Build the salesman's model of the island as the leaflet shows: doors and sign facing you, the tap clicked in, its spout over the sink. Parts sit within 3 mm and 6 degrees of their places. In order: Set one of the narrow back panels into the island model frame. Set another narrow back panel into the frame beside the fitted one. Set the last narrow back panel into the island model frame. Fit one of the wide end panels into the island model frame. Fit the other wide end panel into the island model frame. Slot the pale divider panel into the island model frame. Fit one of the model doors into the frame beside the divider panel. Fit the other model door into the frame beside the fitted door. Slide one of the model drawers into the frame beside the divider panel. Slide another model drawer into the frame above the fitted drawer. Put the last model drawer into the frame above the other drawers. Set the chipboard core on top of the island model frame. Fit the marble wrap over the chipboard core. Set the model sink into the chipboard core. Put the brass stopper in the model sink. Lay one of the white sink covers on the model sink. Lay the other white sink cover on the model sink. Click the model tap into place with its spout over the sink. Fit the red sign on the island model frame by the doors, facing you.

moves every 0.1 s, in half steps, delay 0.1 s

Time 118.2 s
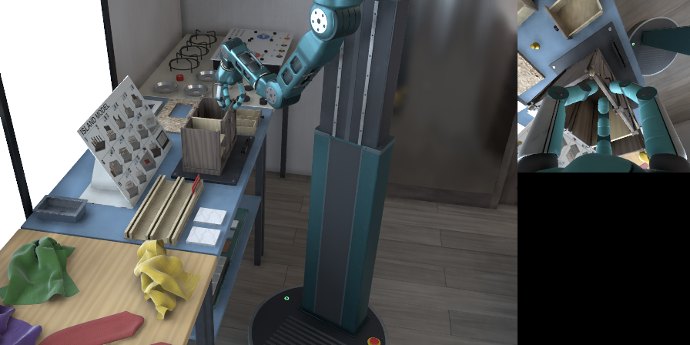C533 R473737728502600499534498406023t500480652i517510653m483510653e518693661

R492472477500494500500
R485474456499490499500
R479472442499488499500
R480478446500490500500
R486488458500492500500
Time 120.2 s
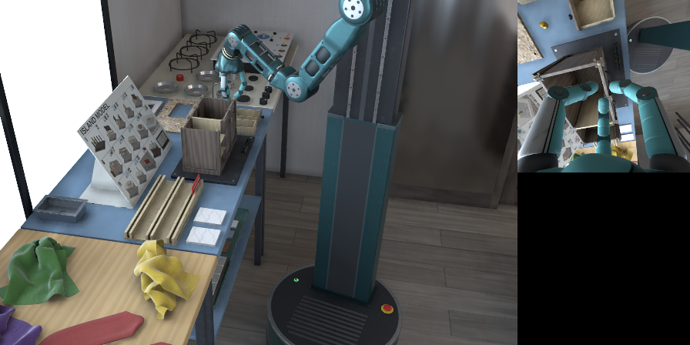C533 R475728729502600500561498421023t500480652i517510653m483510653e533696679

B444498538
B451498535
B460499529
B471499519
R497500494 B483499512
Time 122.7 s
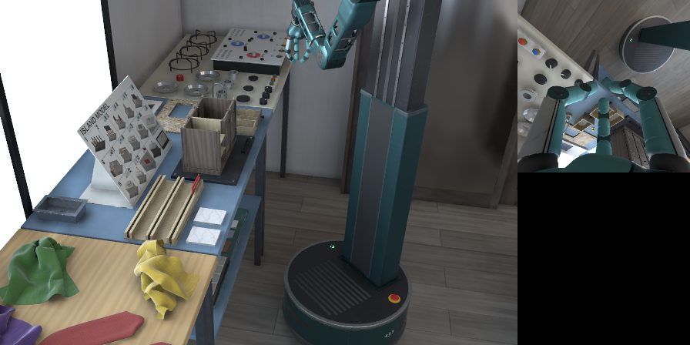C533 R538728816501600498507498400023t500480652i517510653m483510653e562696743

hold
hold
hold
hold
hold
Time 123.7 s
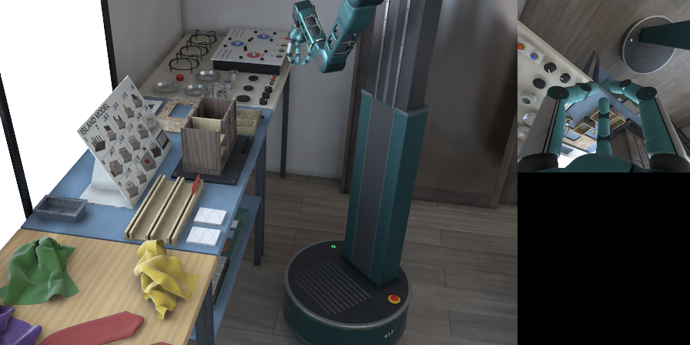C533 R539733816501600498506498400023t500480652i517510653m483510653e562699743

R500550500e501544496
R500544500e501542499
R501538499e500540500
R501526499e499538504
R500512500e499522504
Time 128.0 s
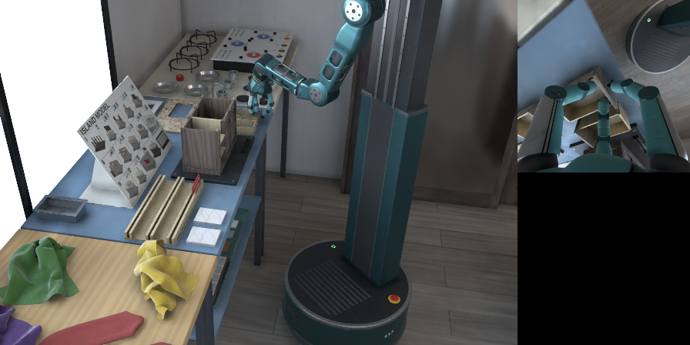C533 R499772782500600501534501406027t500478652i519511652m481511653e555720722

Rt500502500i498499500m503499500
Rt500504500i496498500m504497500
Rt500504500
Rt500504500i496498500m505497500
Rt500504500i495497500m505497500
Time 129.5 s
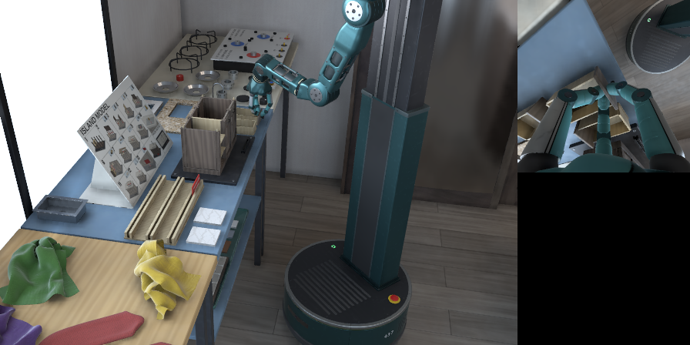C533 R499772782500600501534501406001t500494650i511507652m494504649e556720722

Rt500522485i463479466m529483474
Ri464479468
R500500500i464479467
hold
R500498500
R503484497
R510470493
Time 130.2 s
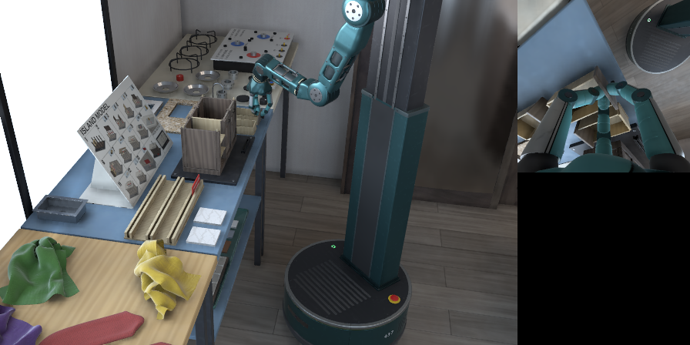C533 R499771782500600501534501406001t500494650i511507652m494503649e556720722

R526458480t501522485i463480466
R543452469500498500500t501522485i463480466
R551446455t501522485i463480466
R554444441499496499500t501521485i463480466
R547450428t501521485i462480466
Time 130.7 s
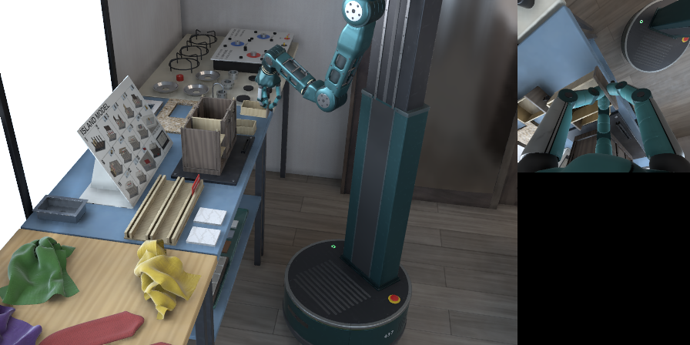C533 R509759773499600501535502406000t500494650i511507652m494503649e562723717

R534462418t501521486i462481466
R519478405499498499500t501521485i462481465
R508488397497496497500t501521485i462481465
R502496391t501521485i462481465
R498500390499498499500t501521486i462481465
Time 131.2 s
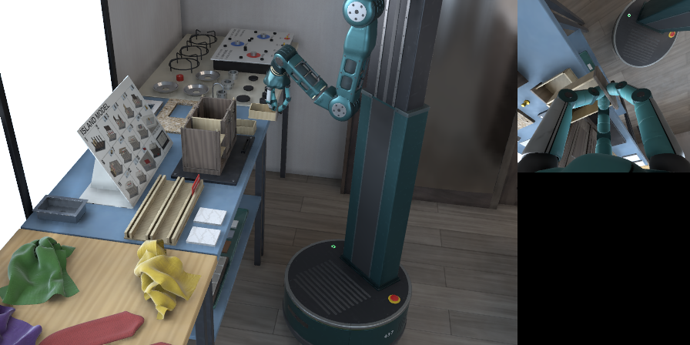C533 R516751749500600501537501407000t500494650i511507652m494503649e572725706

R496502391499498499500t501521486i462481465
R495502392497498497500t501521486i462481465
R493500391497498497500t501521486i461481465
R492502390499498499500t501521486i461481465
R488506391499498499500t501521486i461482464
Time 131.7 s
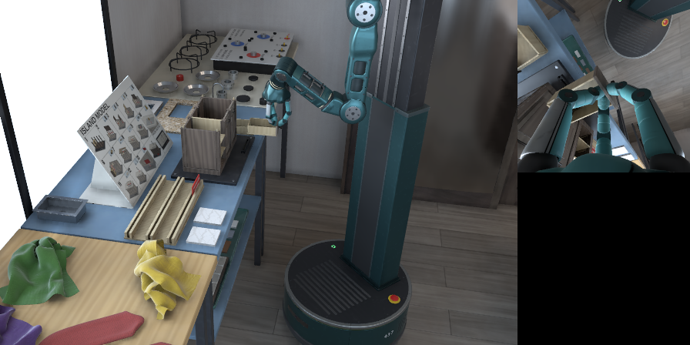C533 R515751716502600501539500408000t500494650i511507652m494503649e578726702

R482512394499496499500t502521486i461482464
R468520402t502521486i461482464
R455528412496498499500t502521486i461482464
R441538426496498499500t502520486i461482464
R434544439499498499500t502520486i461482464
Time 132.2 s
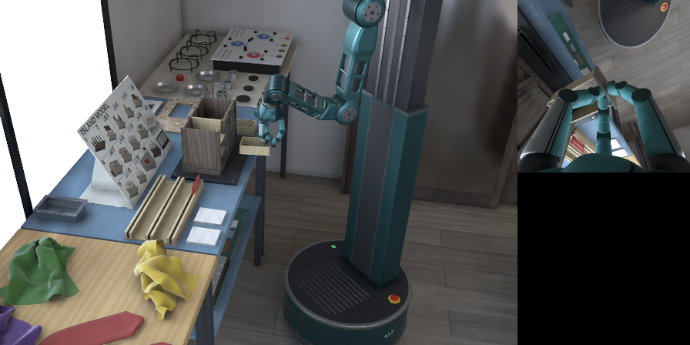C533 R507756693503600500542499409000t500494650i511507652m494503649e571725699

R444538457t502520486i461482464
R459528473499498501500t502520487i460482464
R479514487t502520487i460482464
Rt502520487i460482464
Rt502520486i460483463
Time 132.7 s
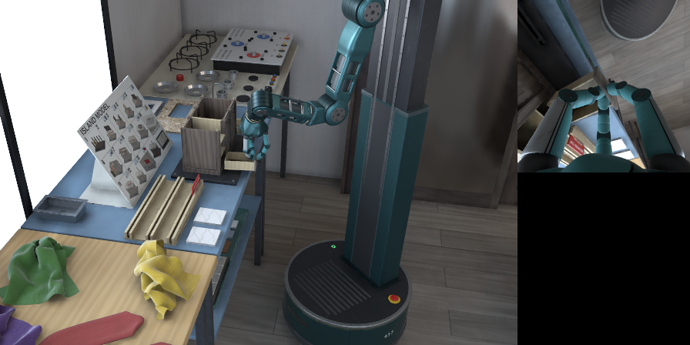C533 R496764685504600500543498410000t500494650i511506652m494503649e560723694

Rt502520486i460483463
Rt502520487i460483463
Rt502520487i460483463
Rt502520487i460483463
Rt502520487i460483463
Rt502520487i460483463
Rt502520487i459483462
R493500501t502520487i459483462
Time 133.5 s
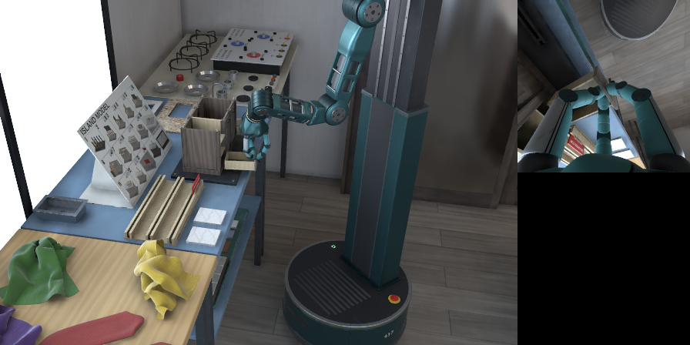C533 R496764685503600500543498410000t500494650i511506652m494503649e561723694

R487500501500502503500t503519487i459483462
R486500503t503519487i459483462
R486500503t503519487i459484462
R492500503t503519488i459484462
R497500506t503519488i459484462
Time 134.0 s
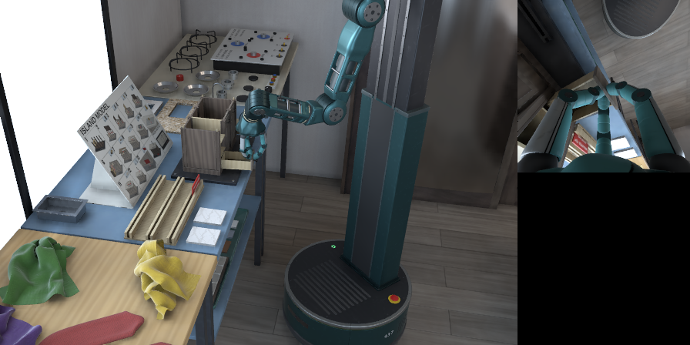C533 R493764685502600500542499409000t500494650i511506652m494503649e558723694

R496498501500504500500t503519488i459484462
R489498497500508500500t500524482i464479468
R490500496
hold
R500500500500502500500
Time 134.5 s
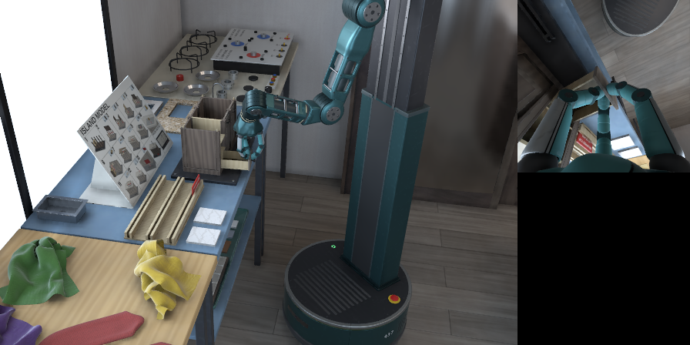C533 R491764685502600500539499408000t500494650i511507652m494503649e557722693

R500498500
hold
hold
R492500500500502500500
R479500501500504500500
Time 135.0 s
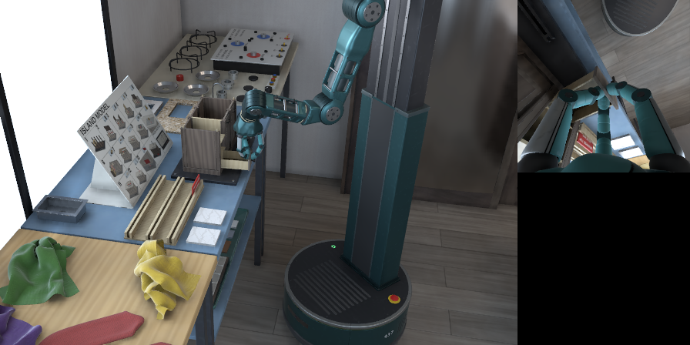C533 R491764685502600500538499407000t500494650i511507652m494503649e556722693

R465500501500506500500
R456500501500506500500
R456500504
R460500505
R469502506
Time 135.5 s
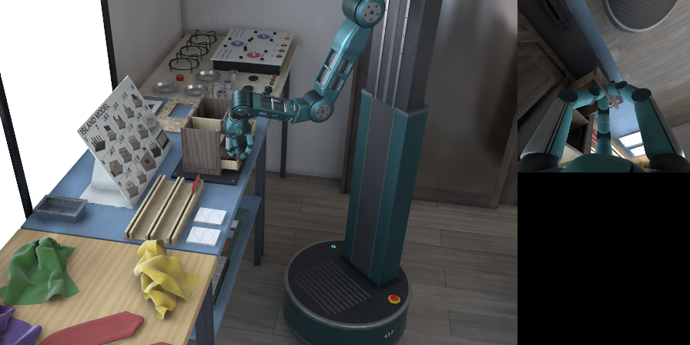C533 R481764686503600499534498406000t500494650i511507652m494503649e548719691

R477502506
R489500503
hold
hold
R496500501500500503500m528484474
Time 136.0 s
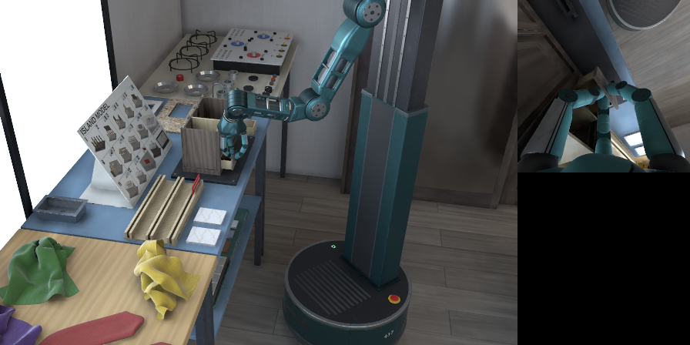C533 R478764686502600500534499406000t500494650i511507652m494503649e544718691

R496500501500500506500t500517488i471483477m522487482
R497500500500500506500t500502497i487493491m506497495
R499498501500500506500t500489502i502501499m492504502
R499498501501500507500t500487503i504503500m490506503
R499498501503498508500t500487504i504503501m490506504
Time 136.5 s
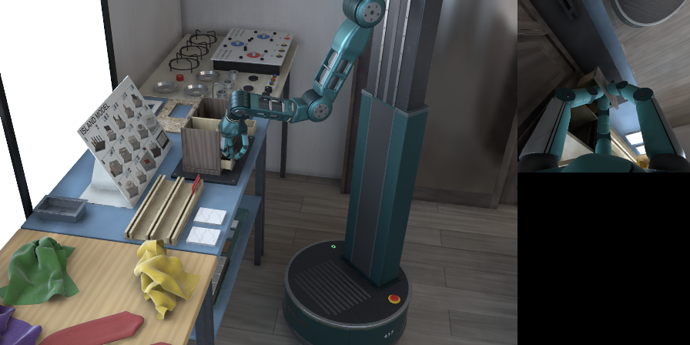C533 R477765686496600500533501406007t500490650i513508652m491505649e546719691

R499498501501498510500t500490503i504502501m493504503
R499496501503500511500t500493501m498501501
R500484500501500507500i501500500
R503472497500498503500t500503500i497498500m503498500
R511476497501498504500t500506500i496497500m504498500
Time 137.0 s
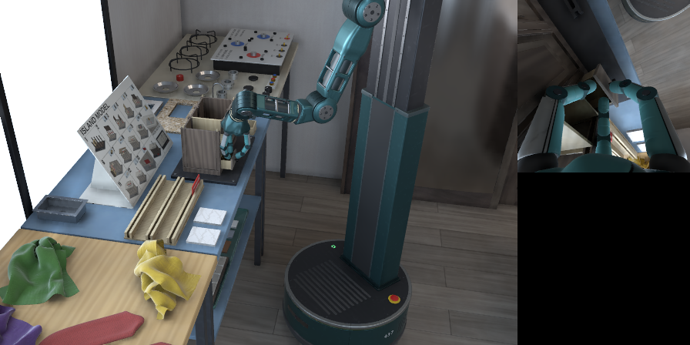C533 R477762686488599502533506406024t500477653i517510653m484509653e550720692

R521490496503500508500t500506499
R537504492503502514500i497498499m503498499
R545510489504502518500t500506498i494496497m507496497
R537520492503500514500t500505500i496498500m504498500
R521528496503500508500m503498501
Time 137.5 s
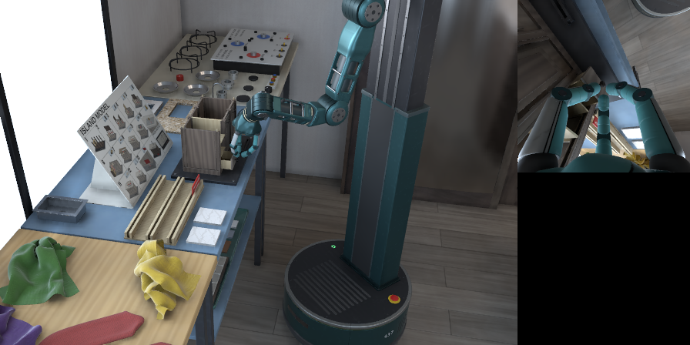C533 R485761685477597505532512406008t500486652i510506651m490506651e560723693

R507534499t500503501i498499502m502499502
R496534501t500504500i496498500m504498500
R483524503t500505500i495497500m505497500
R476508504t500505500
R472500506t500502499i496498498m504498498
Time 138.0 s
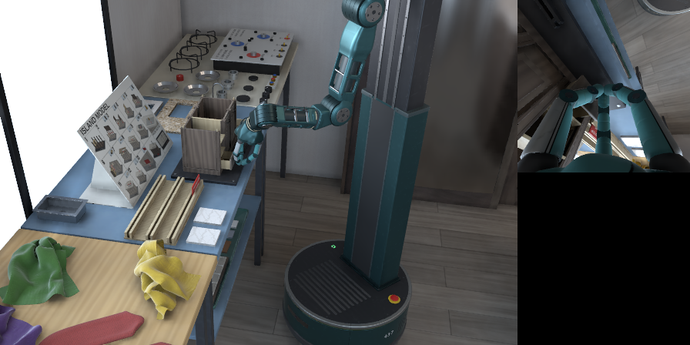C533 R484769685474597506532514406000t500491653i507504653m493504654e564724695

R469500506t500505497i493496496m507496496
R469500506t500506497m508496496
R473500507
R484500504t500505498
hold
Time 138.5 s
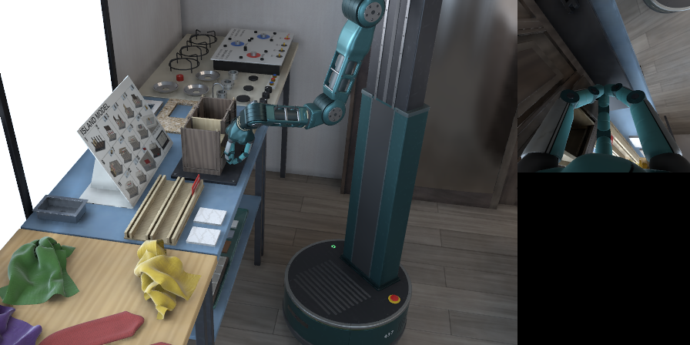C533 R477769686475597505532514406000t500492653i507504653m494504654e558723693

R497498500
R496498501i493496497
Rt500506497i492495496m508495495
Ri491495495m509495495
R499498501t500507496i490494494m510494494
R514496500
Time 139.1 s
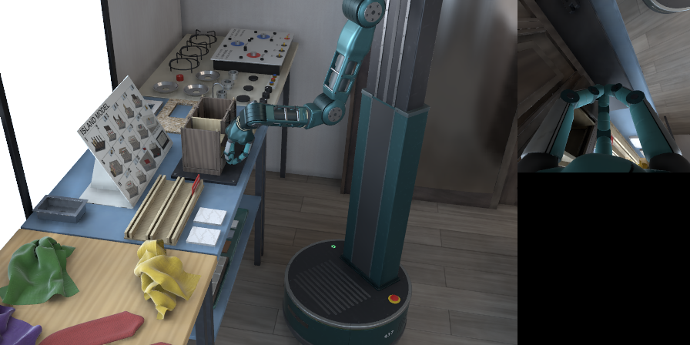C533 R477769686475597506532514406000t500492653i507504654m494504654e557723693

R530494502499504501500t500507497i491495495
R542496514499508499500t500502498i496498496m504498496
R551498531497514497500t500492499i506503498m494503498
R565498548496520496500t500486500i512507499m488507499
R573496563494526494500i512507500m488507500
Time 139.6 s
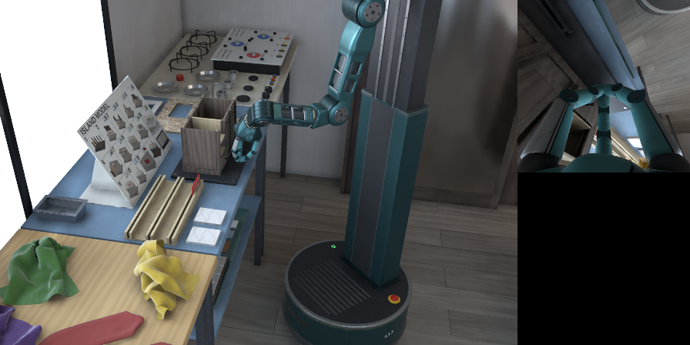C533 R485768690476597506526512404001t500491652i507504652m493504653e564724696

R575496572496530493500
R569496581496530493500t500497500
R553494591496532493500
R536494596496532493500
R515494600496530493500
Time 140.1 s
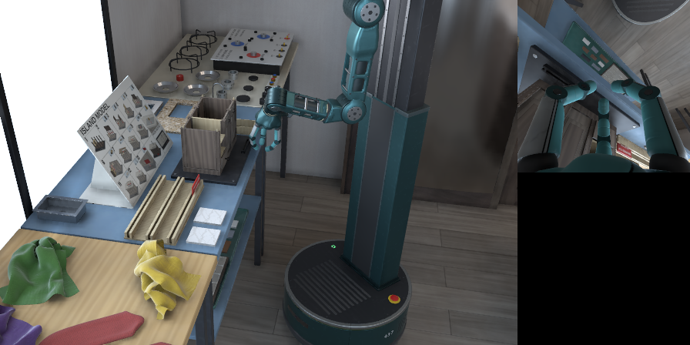C533 R504767710482598506500506400027t500478653i519511652m481511653e577726702

R498494606496530493500
R483492607496530493500
R473492606496530493500
R456492597496532493500
R440494590497532494500
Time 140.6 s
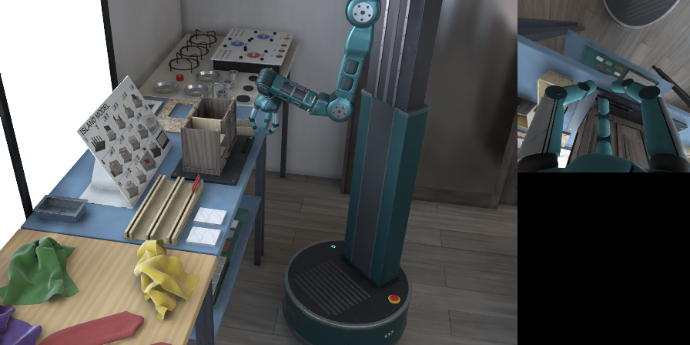C533 R504765738490599504472501404028t500478653i519511652m481511653e566725705

R423494576497530494500
R413494563496530493500
R409494553497528494500
R414496546497526494500
R431496535497522497500
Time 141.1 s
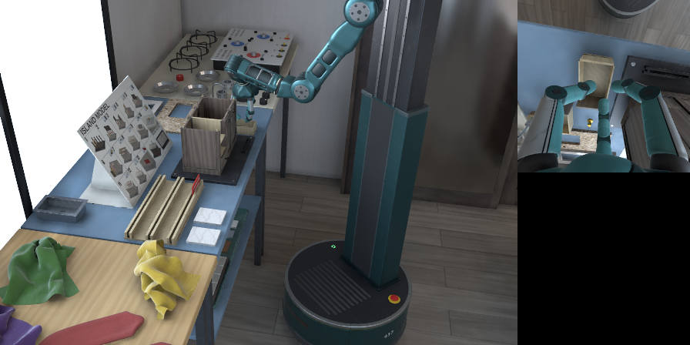C533 R483764758497600502446500416028t500478653i519511652m481511653e536713719

R452496525499516499500
R476498513499508499500
hold
hold
hold
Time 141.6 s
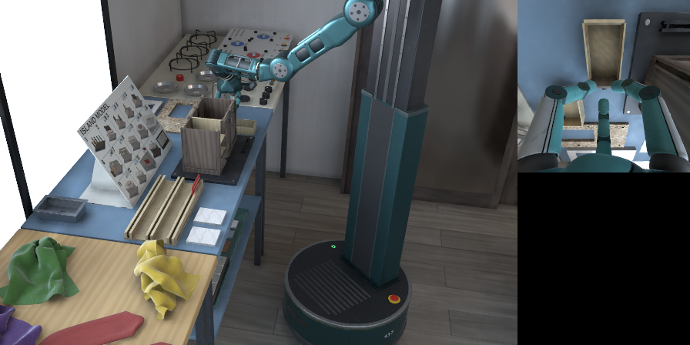C533 R472763764500600500436500424028t500478653i519511652m481511653e521699726

hold
hold
hold
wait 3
R499520499
R497538500501500499500
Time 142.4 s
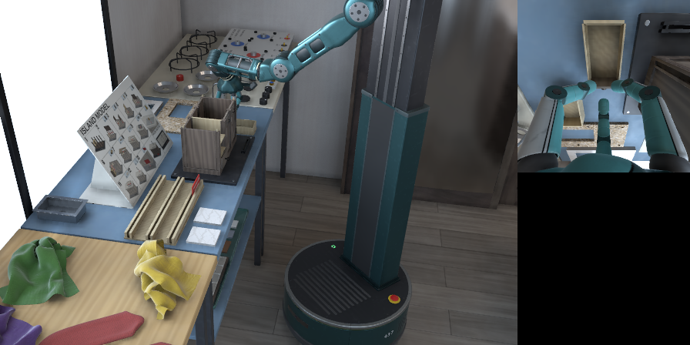C533 R472763764500600500436500423028t500478653i519511652m481511653e521699726

R497540500
R499536501
R500522500
hold
hold
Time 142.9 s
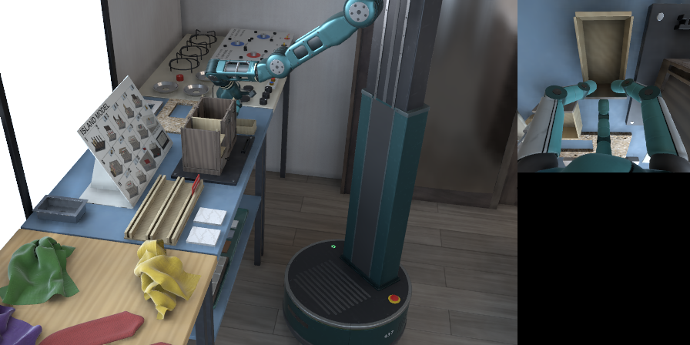C533 R471772764500600501436501423027t500478652i519511652m481511652e519696726

Rt500503500i498499500m502499500
Rt500505500i496498500m504498500
Rt500505500
Rt500505500i496498500m504498500
Rt500505500i496498500m504498500
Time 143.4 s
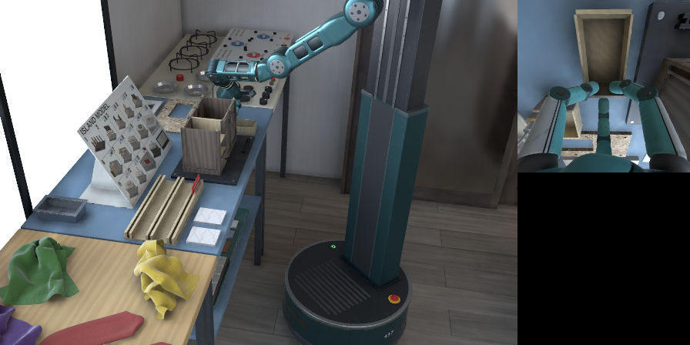C533 R471772764500600501436501423020t500483652i516509652m484509652e519696726

Rt500505500i496498500m504498500
Rt500499500i496498500m504498500
Ri496498500m504497500
Ri496497500m505497500
Ri495497500m505497500
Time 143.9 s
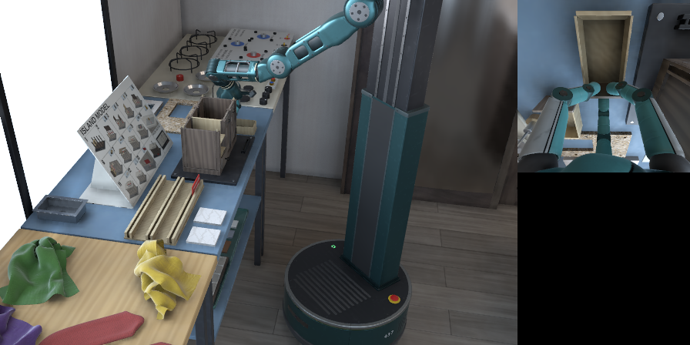C533 R471772764500600501436501423012t500484653i511507653m488507652e519696726

Ri495497500m499500500
Ri494496499
Rt500506498i491495495m508495496
Rt500517491i478487483m523487485
Rt500527483i468481470m535480472
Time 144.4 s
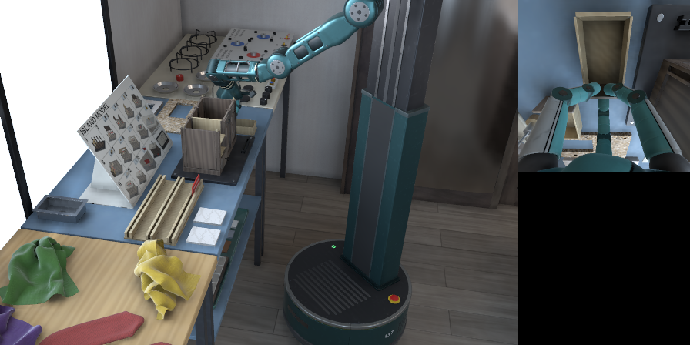C533 R471772764500600501436501423007t500487652i507504653m488507653e519696726

Rt500525483i466480466m538478466
Rt500521485
Ri468481468
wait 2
R501478501
R503456503500502500500
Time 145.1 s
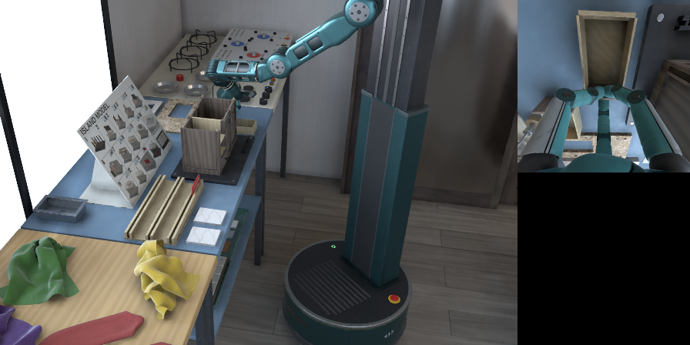C533 R471771764501600500436501423000t500494648i505503651m489507652e519696726

R504450504
R507456504
R506474503
R501490501
hold
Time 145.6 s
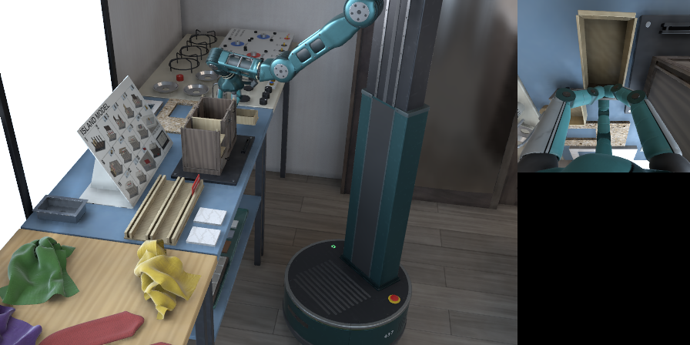C533 R473761765500600501435501424000t500494648i505503651m489507652e522700726

hold
hold
B491500503
B479500507
B472500510
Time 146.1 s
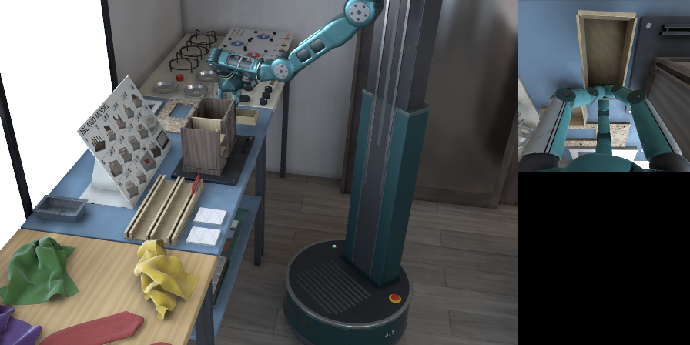C533 R473762765501600501435501424000t500494648i505503651m489507652e523700726

B477500509
hold
hold
hold
hold
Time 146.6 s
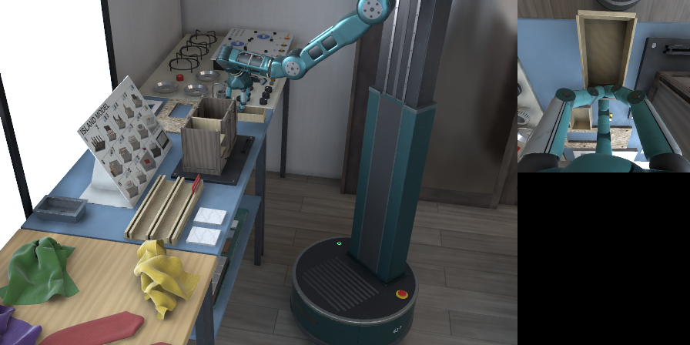C533 R480761768500600500437500422000t500494648i505503651m489507652e530700730

hold
R508496506
hold
hold
hold
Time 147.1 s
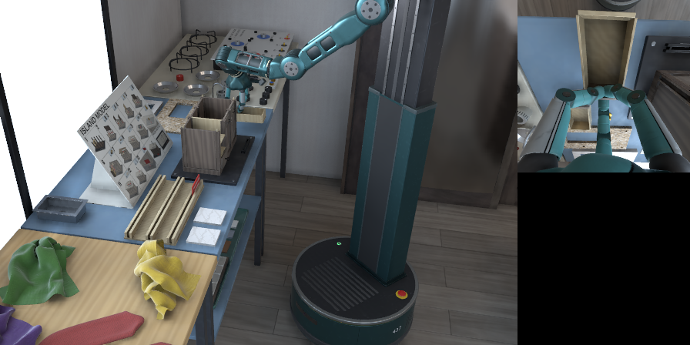C533 R480761768500600500437500422000t500494648i505503651m489507652e530699730

hold
R508502500501512513500
R520502503501524524500
R530502504503532531500
R533498502504538535500
